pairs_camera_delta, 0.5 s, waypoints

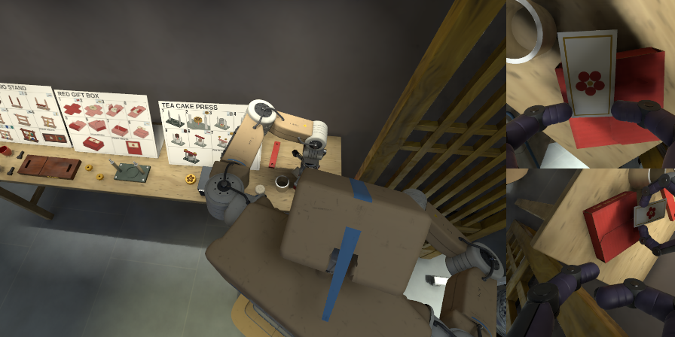R 328 118 1057, -22 -2 98, -44 -89 -11, 0, tips 0 0 146, 0 11 108. L 218 50 1197, 5 49 87, 74 -61 30, 33, tips 0 26 130, 0 -24 131. Base. Camera 1148, -5 -48 -88

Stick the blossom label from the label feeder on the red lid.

R: position x=+1 y=+0 z=+0 rotation rx=+0.0 ry=-0.1 rz=+0.0 thumb thumb_x=+0 thumb_y=-1 thumb_z=+1 index index_x=+0 index_y=+0 index_z=+0 | L: position x=+72 y=+2 z=+9 rotation rx=+0.2 ry=-3.1 rz=-6.0 grip=-15 thumb thumb_x=+0 thumb_y=-3 thumb_z=-2 index index_x=+0 index_y=+6 index_z=-2 | base forward=+0 left=+0 turn_left=+0.0
